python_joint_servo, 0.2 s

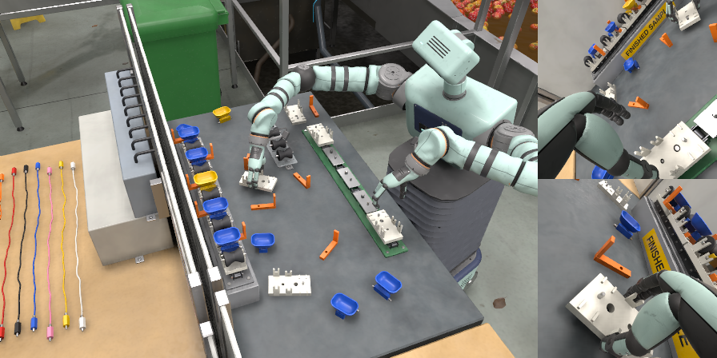R joints 92 66 -65 75 -103 66 157, 695 -245 880, 0 0 -100, 83 56 0, 50, tips 13 7 105, 18 69 105, 3 70 105. L joints 118 77 -75 121 108 -85 82, 527 136 992, 0 1 -100, -95 31 0, 67, tips 13 0 105, 18 -79 105, 3 -79 105. Torso joints 121. Base. Camera 1312 670 1904, -43 -59 -68, -80 60 -2
right.servo_j([1.613, 1.148, -1.137, 1.310, -1.806, 1.149, 2.743])
right.gripper.move(0.050)
right.move_thumb(0.013, 0.007, 0.105)
right.move_index(0.018, 0.069, 0.105)
right.move_middle(0.003, 0.070, 0.105)
left.servo_j([2.060, 1.336, -1.304, 2.108, 1.878, -1.478, 1.436])
left.gripper.move(0.067)
left.move_thumb(0.013, 0.000, 0.105)
left.move_index(0.018, -0.079, 0.105)
left.move_middle(0.003, -0.079, 0.105)
torso.move(0.121)
base.move(0.000, 0.000, 0.000)

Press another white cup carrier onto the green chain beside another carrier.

right.servo_j([1.647, 1.186, -1.110, 1.330, -1.713, 1.241, 2.546])
right.gripper.move(0.035)
right.move_thumb(0.016, 0.044, 0.095)
right.move_index(0.017, 0.043, 0.099)
right.move_middle(0.004, 0.056, 0.102)
left.servo_j([2.059, 1.336, -1.305, 2.109, 1.875, -1.477, 1.437])
left.move_thumb(0.012, 0.000, 0.104)
left.move_index(0.017, -0.079, 0.105)
